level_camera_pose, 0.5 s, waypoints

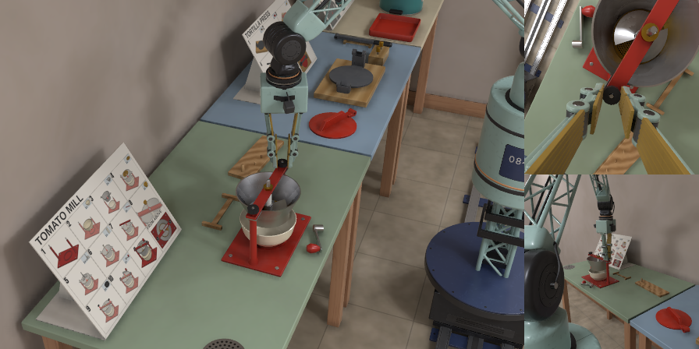R 57 1065 1544, 1 100 0, -100 1 -2, 27. Base. Camera 1270, 0 59 81, 100 0 0
R514766636501600500400501498027 B500500500

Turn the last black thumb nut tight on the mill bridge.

R514766636500600500432500573017 B501500500
